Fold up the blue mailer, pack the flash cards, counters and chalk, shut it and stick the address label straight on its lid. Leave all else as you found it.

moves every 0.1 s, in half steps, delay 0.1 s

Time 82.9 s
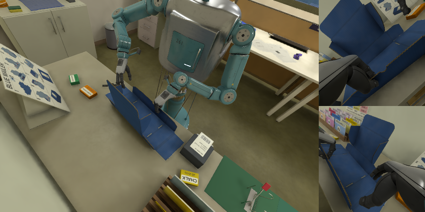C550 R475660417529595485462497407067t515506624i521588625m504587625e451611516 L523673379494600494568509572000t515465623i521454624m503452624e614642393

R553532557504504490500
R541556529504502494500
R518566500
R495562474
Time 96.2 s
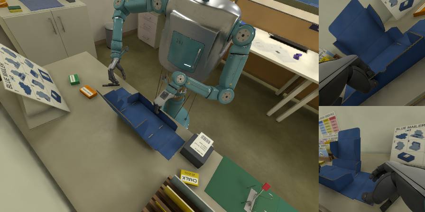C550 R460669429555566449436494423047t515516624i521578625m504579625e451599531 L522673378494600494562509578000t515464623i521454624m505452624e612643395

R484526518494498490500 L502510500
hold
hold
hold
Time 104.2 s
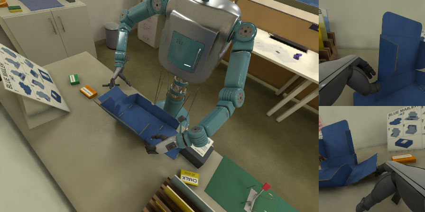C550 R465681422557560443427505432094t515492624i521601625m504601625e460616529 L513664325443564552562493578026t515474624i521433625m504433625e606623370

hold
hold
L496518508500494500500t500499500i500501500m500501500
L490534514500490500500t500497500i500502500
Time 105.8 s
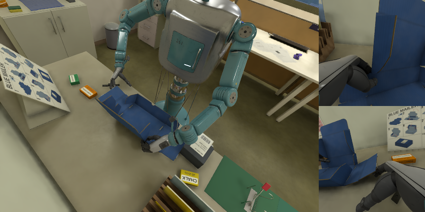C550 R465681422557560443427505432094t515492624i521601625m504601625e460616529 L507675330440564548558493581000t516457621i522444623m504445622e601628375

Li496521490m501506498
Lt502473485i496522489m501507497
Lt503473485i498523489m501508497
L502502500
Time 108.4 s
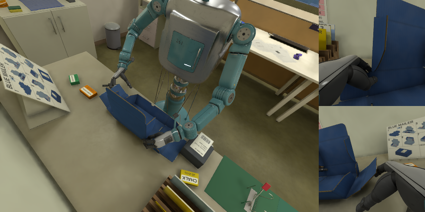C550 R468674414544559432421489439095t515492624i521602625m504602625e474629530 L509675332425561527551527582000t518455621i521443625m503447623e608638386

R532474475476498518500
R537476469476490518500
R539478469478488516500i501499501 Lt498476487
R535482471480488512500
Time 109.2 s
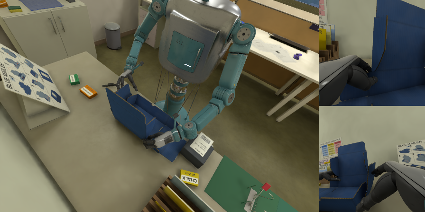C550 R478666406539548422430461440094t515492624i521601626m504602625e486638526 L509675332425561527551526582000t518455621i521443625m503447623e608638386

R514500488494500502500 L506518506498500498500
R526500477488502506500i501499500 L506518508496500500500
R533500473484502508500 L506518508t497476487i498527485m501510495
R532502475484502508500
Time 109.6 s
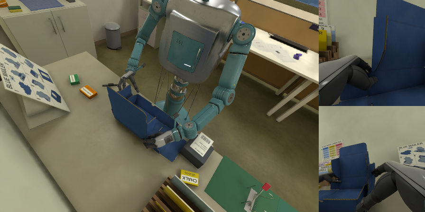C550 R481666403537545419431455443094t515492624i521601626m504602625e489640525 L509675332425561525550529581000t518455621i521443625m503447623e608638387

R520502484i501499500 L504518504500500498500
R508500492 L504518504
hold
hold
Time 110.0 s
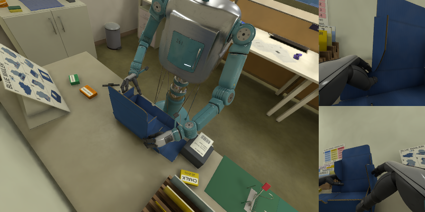C550 R485666400536541416431451447094t515492624i521601625m504602625e495643521 L509675332424560525550529581000t518455621i522443625m503447623e608639387

R502502494494498504500t500503500i501497500m500497500 L504518506t495479489i498524488
R506504488488494508500i500498500m500499500 L506518506500500498500t494485493i498520491m502507496
R506502486488490510500t500507501i500495501m500497500 L506516506t492492497i499515493m502505497
R502502488492488508500t500506501i500495501m500497500 L506516506500500498500t494496498i499513495m502504498
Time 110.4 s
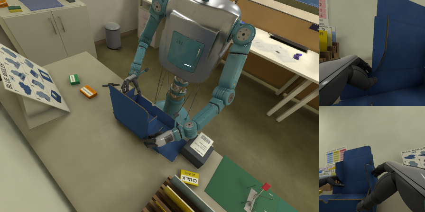C550 R486666399537538415435445448090t515495624i521599625m504600625e494644520 L509675333424560525550530581000t517456621i521443625m504446623e609639388

R502502490496488508500t500507501i500494501m500496500 Lt494497499i499511496m501502499
R502502490498488510500t500506501 L504516508498502500500t495499499i498510496m500501499
R502500488500488510500t500505500i501494500m500498500 Lt495500500i499509497m500501500
R502502488500488510500t499504500m500498500 Lt496501500i499509497m500501500
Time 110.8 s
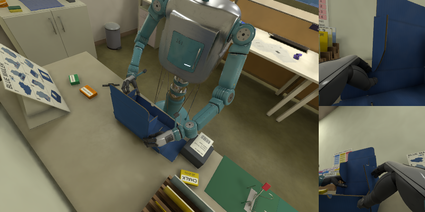C550 R486666397541537417443439445081t516501626i520597626m504596625e487642517 L509675333424560524550531581000t517456622i521442625m505445623e609639388

R504504488500490510500t499504500i501495500 Li500508497m500501500
R506504490502490508500t499504500i501494501m500497500 Lt498501500
R506504492504492508500t499504500i501494501m500497500
R504502492504492506500t499504500
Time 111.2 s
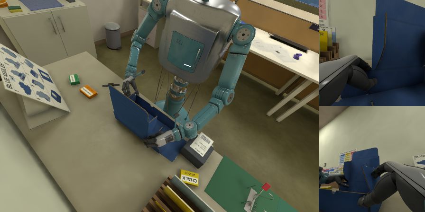C550 R486666396544540419450436442075t517504625i520594625m504594625e482641515 L510675333424560524550531581000t515458622i521442625m505444624e609639389

R504502494504494504500t498504500i501494500m500498500
R504502496m500498500 Li499507498
Rt498504500 Lt500500501
Rt499505500i501494501m500498500
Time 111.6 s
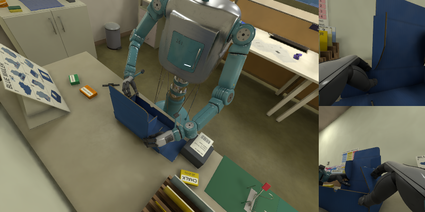C550 R486666395545542421453436439071t517505625i520592625m504591625e479639514 L510676333424560524550531581001t515459622i521442625m505444624e609639389

Lt500497499i500510496m500502499
Lt502484493i499518492m500506497
Ri501494500 Lt504472485i499526487m500510494
L504508506498500500500t504471484i499527486m500511494
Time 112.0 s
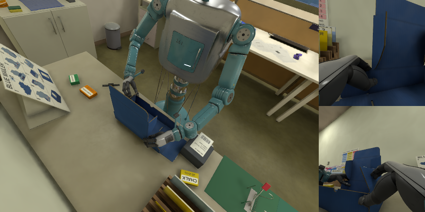C550 R486666395545542421453436439070t517506625i520591626m504590625e479639514 L510676333424560524550531581000t515457622i520443625m504446623e609639389

L506508508498500502500
L508510510496500502500i499528485m501511494
Rt499505500i500494501m500498500
L506510506498500500500i499528485
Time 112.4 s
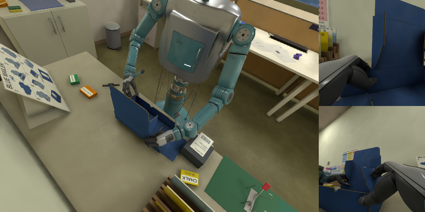C550 R486666396545542421453436439069t516506625i521590625m504590625e479639514 L510676334423560522549534580000t516456622i521443625m504446623e609640390

hold
Rt499505500
hold
hold
R506502496506500502500 L502508506496502494500
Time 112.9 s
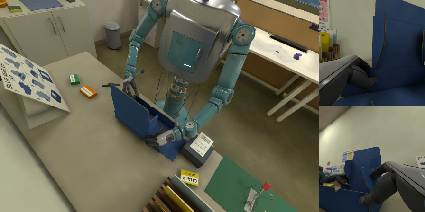C550 R486666395545542421453436439067t516507625i520589626m504588625e479639514 L510676334423559522549534580000t516456622i521443625m504446623e609641391

R508502494510498502500i501495500 L502508506492502488500
R508502492512494504500 L502510506492502484500
R508504492512490506500m500499500 L502512506492500486500
R508504492514490506500t500505500i500496500
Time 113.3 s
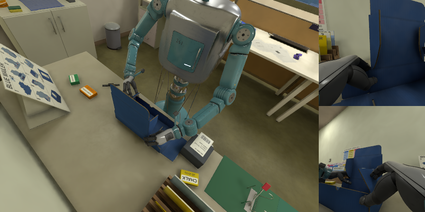C550 R487666395546547424456439435065t515507625i521587626m504588625e477638514 L510676334427566519552535578000t516455622i521443625m504446623e611640389

R508504492516490506500t500506500i500496500m500498501 L504514508498502496500e508498496
R510504490516490506500
R510504490516490506500i500497500m500497501
R508504490518492506500t500506499m500497500 Lt502474486
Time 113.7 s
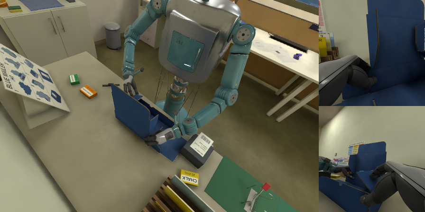C550 R488667394548556432463443427061t515509625i521583626m504588625e470634512 L510676334428567518552535578000t516455621i521443625m504446623e613639388

R506504492518492506500i500497500m500496500
R506506492516492506500t500506499m500496500
R506504494514494504500m500495500
R504504496t500503500m500495500
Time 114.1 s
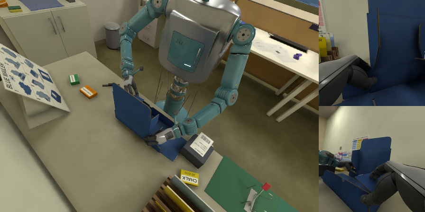C550 R488668393548565442469450419056t515512624i521580626m504586625e463629509 L510676334428567518552536578000t516455622i521443625m504446623e613639388

hold
R502502500502500500500t500501500
R500502500
R500502498502500500500
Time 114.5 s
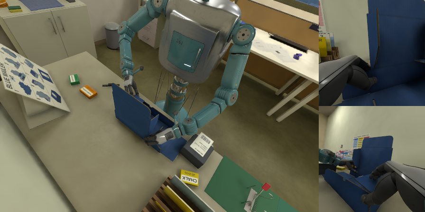C550 R489668393548567443470452418055t515512624i521580626m504584625e461628508 L511676335428567518552535578000t516455622i521443625m504446623e613639388

Rt500501500
L502516504500500496500
Rt500501500
Ri500501499 Lt502475486m501512493
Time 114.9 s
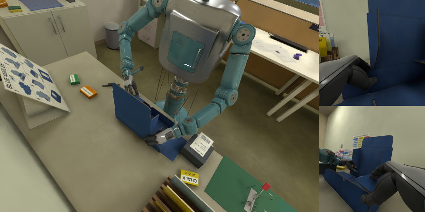C550 R489668393548567444470453417055t515512624i521580626m504584625e461627507 L511676335428567517552535578000t517455622i521443625m504446623e613639388

hold
Ri500501500
Rt501500500
hold
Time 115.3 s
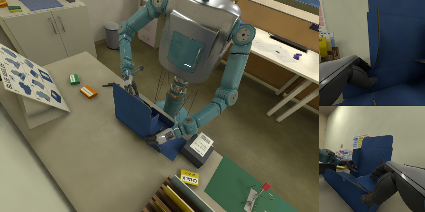C550 R489668393548567444470453417055t515512624i521581625m504584625e461627507 L511676334428568517552535578000t518456622i522443625m508446623e613639388

R502502500504502500500t500500501m500499500
R506500502510508498500t500499500i500502500m500500501 L502514506
R508496502520508496500t500496500i500505500m500502500 L502516506
R506492500528506497500t500496500i500506500m500502500
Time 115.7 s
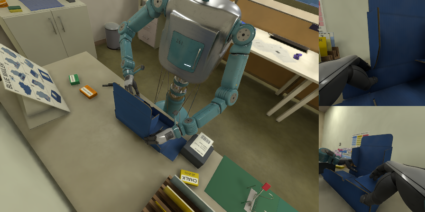C550 R489668394547569445466457416058t515511625i521582626m504586626e461628508 L511676334428568517552535578000t518456622i522443625m508446623e613639388

R502490498534500501500t500496500m500502500
R500490498536496503500
R498490496536492503500
R496492496536486505500
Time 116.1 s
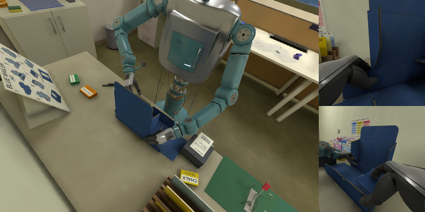C550 R490666394546581463467477408066t515506625i521587626m505589625e454620502 L511676335428568517552535578000t518456622i522443625m508446623e613639388

R494494496532480507500m499498500
R492496496528476509500
R490496496524472510500t500501500m499499500e477440446
R490496496518468512500t500505500i500497500m500498500e485448450
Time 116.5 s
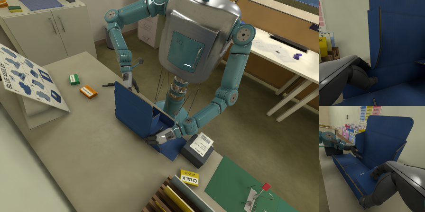C550 R488664394545589488482496402067t515506625i521587626m504590625e446607491 L511676335428568517552535578000t518456622i522444625m508446623e613639388

R492498496512470514500t500507500i500496500
R496500496508476512500t500508500i500495500m500498500
R498502496504480510500t500498500i500501500m499497500
R498502496504482510500 Lt501475487m497513492
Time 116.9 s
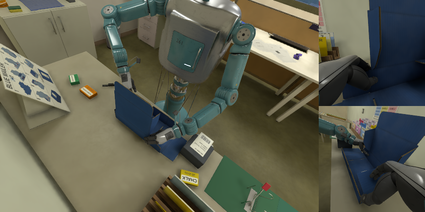C550 R487663394537593504501503400057t515513625i521583626m505588625e444599482 L511676335428568517552535578000t518456622i522444625m508446623e613639388

R496502494502480510500t500496500i500502500m499495501
R494504494500472514500
R494504492498466518500m500499500
R496504492498466518500t500504500i500497500m500499500
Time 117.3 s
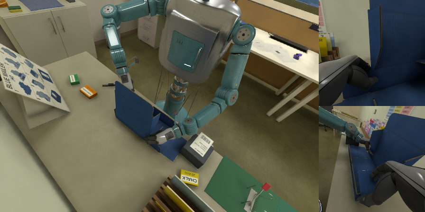C550 R485663394527596510519504402060t515509625i521585626m504583625e444597479 L511676335428568517552535578000t518456622i522444624m509446623e613639388

R494502492496466518500t500508500i500495500
R494502492494466518500t500508499i500495499m500499500
R494502492494466516500t500507499i500495499m500499500
R496504492494464514500t500498500i500500499
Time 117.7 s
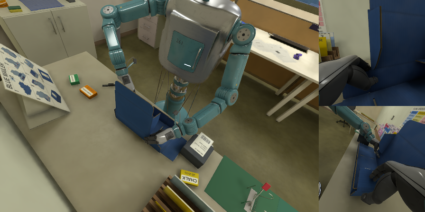C550 R484664393511599511542505409049t515516624i521580625m504581625e445596474 L511676335428568517552535578000t518456622i522444624m509446623e613639388

R496502490494464512500i500501501
R496502492494466510500m500500501
R496502492492466508500t500501500i500499501e504498486
R496504492490466504500t500507499i500496499m500499500 Lm496514491
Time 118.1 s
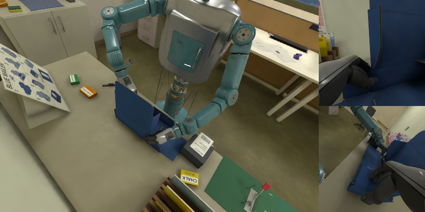C550 R482664391501600508563506423052t515513625i521580626m504580625e446596471 L511676335428568517552535578000t518456622i522444624m509446623e613639388

R494504492490466500500
R490506494492466498500t500502500i500499500
R490504496492472496500t500496500i500503500m500501500
Rt500493501m500502501
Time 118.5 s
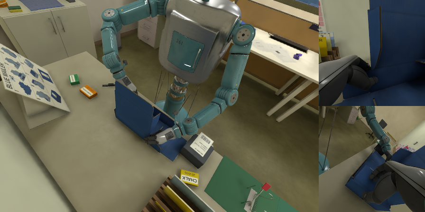C550 R481664390500600501580501440044t515519624i521578625m504579625e447598469 L511676335428568517552535578000t518456622i522444624m508446623e613639388

Ri500503500
Rm500501500
Rt500499500
Rm500502500
Rm500501500
R498504500
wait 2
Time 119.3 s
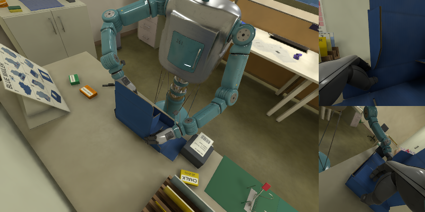C550 R481665390501600499582499443053t515513625i521581625m504581625e448599469 L511676335428568517552535578000t518456622i522444624m508446623e613639388

Ri500500501
hold
R500504500
R500512500496504494500
R502520502492508488500 Lt501476487m497515490
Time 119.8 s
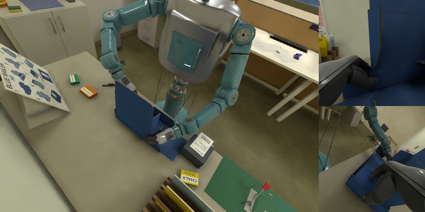C550 R481665390501600499582499443053t515513625i521581626m504581625e448599469 L511676335428568517552535578000t518456622i522444624m508446623e613639388

R502526500492506488500
R506526494496502492500
R508526490500500500500i500500499 L502518504t502476488m500513492
R508526490504500506500
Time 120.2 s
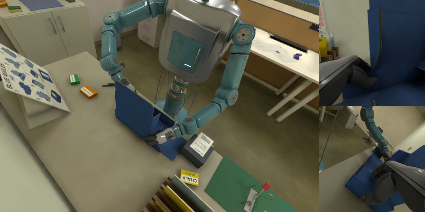C550 R482669389508599494579490440053t515513625i521581626m504581625e449604471 L511676335428568517552535578000t517456622i521444624m504447623e613639388

R504526490506500508500
R502526492506500508500m500500501
R500524494506500508500
R500522494506500508500t500502500i500498500m500501501
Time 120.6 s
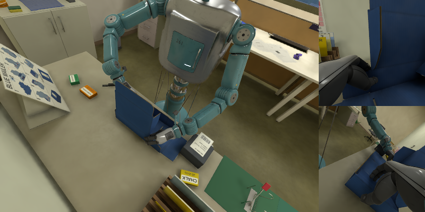C550 R483673388504600497580495440053t515513625i521581625m504581625e451605468 L511676335428567517552536578000t518456622i521444624m506446623e613639388

R500518494i500499500m500499500
R502516494502500504500t500506499i500496500m500498499e506496488
R502516496t500506499i500496500
R500518498500498500500t500506499i500496500m500497500
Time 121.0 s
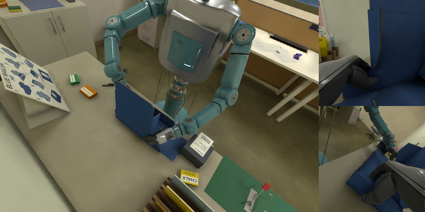C550 R483677387500600500580500440050t515515624i521580625m504581625e452605465 L511676335428568517552536578000t518456622i521444624m506446623e613639388

R496520500t500505500i500496500m500497500
R494518502502498500500m500497500 Lt500476488
R494516502502496502500t500503500i500496500m500497500
R494514502t500503500i500496500m500497500
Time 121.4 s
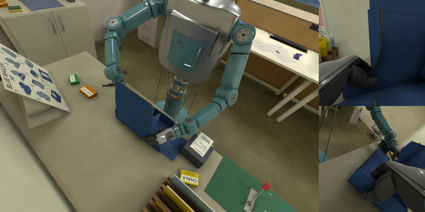C550 R483680387500600500581500441040t515521624i521575625m504578625e453606464 L511676335428568517552536578000t518456622i521444624m506446623e613639388

R492512504500498500500t500503500i500496500m500497500
R490512504500498500500t500503500m500497500
R492510504500496500500t500503500i500496500m500497500
R494508502t500504499i500496500m500497500
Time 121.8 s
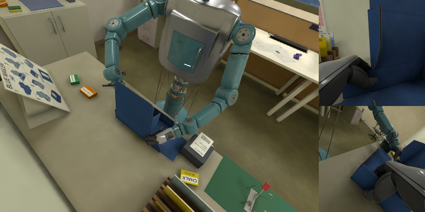C550 R481682388500600500582500443034t516524624i521572625m504574625e454608464 L511676335428568517552536578000t518456622i521444624m506446623e613639388

R494506502500498500500t500505499i500494499m500497500
R492504504500498500500t500505499i500493499m500497500
Rt500505499i500493499m500497499
R494504502502498502500t500505499i500492499m500496499
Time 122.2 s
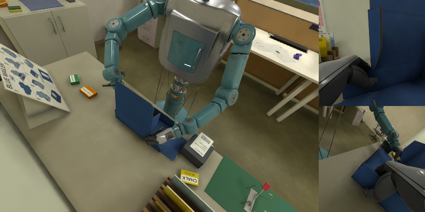C550 R481682388501600499583499444028t516529623i521572625m504572625e454608465 L511676335428567517552535578000t518456622i521444624m506447623e613639388

Rt500505499i500491499m500496499
hold
hold
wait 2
R496504504498500496500t501508498i500490498m500496499
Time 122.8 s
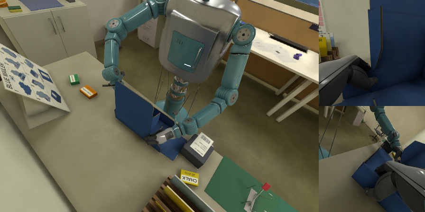C550 R480682388500600500584500445024t516531623i521570625m504570625e454608464 L511676335428567517552535578000t518456622i521444624m506447623e613639388

R494502504494500490500t501511497i500488497m500495499
R494502504492500488500t501513496i499486496m500493498
R496500502492500490500t501514496i499484496m500492498
R496500502494500492500i499484496
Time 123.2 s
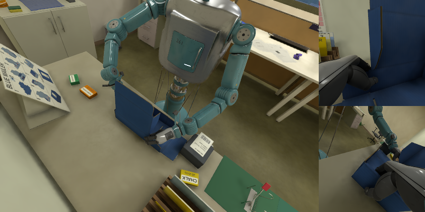C550 R480682389506600496583493445022t516533623i521570625m504570625e454610467 L511676335428567518552535578000t518456622i521444624m506447623e613639388

Rt502515495i500484496m500493498
Rt502516494i500485495m500494498
R502500498502500502500t502516494i500485496m500494499
R504502496508500510500t502517494m500495499
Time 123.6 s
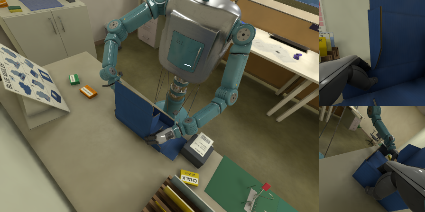C550 R480682389509599493583489445013t516536622i521564624m504564624e454611468 L511676335428568517552535578000t518456622i521444624m506447623e613639388

R504504494514500518500t502517494i499486496
R504506494514500518500t502520492i499486495m500495499 Lt499476488
R502508496510500514500t502522492i499485495
R502508496t503523490i500484494m500495499
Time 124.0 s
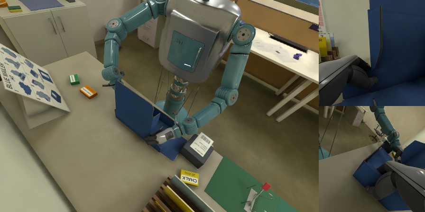C550 R480683389499600501583501445009t516537622i521561624m504561623e454608465 L511676335428568517552535578000t518456622i521444624m506447623e613639388

R502508496502500504500t503524489i500485494
Rt503524489i499484494m500495499
Rt502525489
Ri499483493m500495498
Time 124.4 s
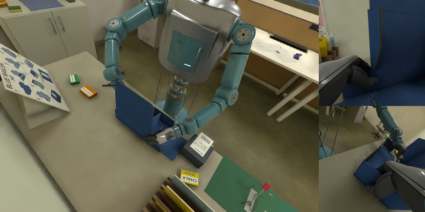C550 R480683389495600503583506445004t516539622i521558624m504558623e454607463 L511676335428568517552535578000t517456622i521444624m506447623e613639388

R500506498t502522491i500486495m501497499
R498506498t502517493i500490496m501499499
R498506500t501513495i499492497m501500500
Rt500510496i499493497
Rt500508497i499494498m499500500
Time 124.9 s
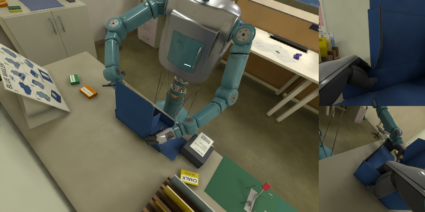C550 R479683389496600503583505445004t516539622i521559624m505559624e454607464 L511676335428568517552535578000t517456622i521444624m506447623e613639388

Rt500507498
Rt500506498i500495498m500501500
Ri500495499 Lt499486494i499517492m499509495
Rt500507498m500499500 L500516504t500498499i500503499m500502499
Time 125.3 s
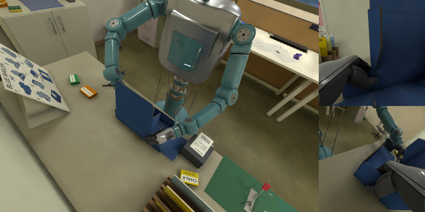C550 R480683389496600503583505445005t516539622i521559624m504560624e454607464 L511676335428568517552535578000t517456622i521444624m506447623e613639388

Rm500498500 L500512504504502496500t500501500i499499500m500499500
Rt500506498 L496508504508502492500t499501500i498499500m501498500
L494506500514500488500t499503500i499499499m500499499
L494500496520500486500t499503500i499499499m500498499
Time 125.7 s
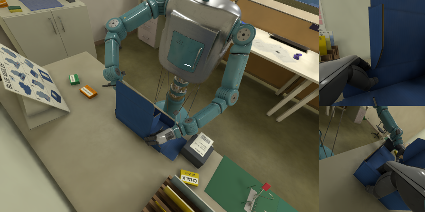C550 R480683389496600503583505445005t516539623i521559625m504559624e454607464 L511677335430569520554532578000t519458622i522441625m506444623e613638387

L502490490520500486500t498510501i499493500m500493501
L520466482t498511502i499492501m499490502
L536444477502500496500i500495501m499493502
L546436489494502496500t498505501
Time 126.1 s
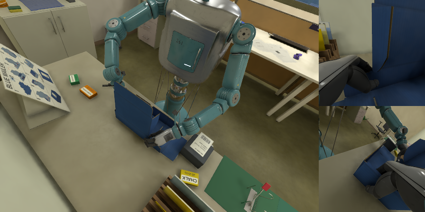C550 R479683389496600503583505445005t516539622i521559625m504559625e454607464 L512674333436572528556518581014t517466623i521436625m506438624e613636383

L552442511486506492500t499503501m499500501
L559456545478510488500
L557466571472514487500t500495500i500504500m499503500
L548474581470516485500t500494500m500505500
